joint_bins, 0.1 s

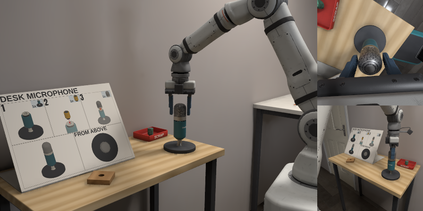R joints 10 23 99 0 58 -121, 576 -96 952, 0 -1 -100, -94 -35 0, 56. Torso joints 417. Camera -43 1060 1236, 52 -83 -19, -85 -53 0

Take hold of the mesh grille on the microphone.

128 128 129 128 128 128 38 128
